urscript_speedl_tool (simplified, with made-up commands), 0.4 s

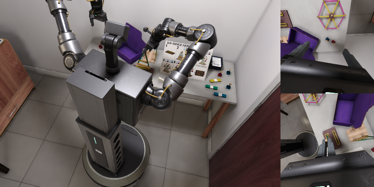R 72 938 1059, -43 88 18, 39 0 92, 6. L -250 904 1252, 0 100 0, -88 0 47, 110. Base. Camera 1174, 4 80 60, 100 -5 0

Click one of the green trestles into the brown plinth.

right: speedl(in_tool([-0.034, -0.026, 0.082, 0.18, 0.00, -0.31]), a=5)
right: rq_move(255)
left: speedl(in_tool([0.000, 0.000, 0.000, 0.00, 0.00, 0.00]), a=5)
left: rq_move(0)
set_base([0.000, 0.000, 0.000])
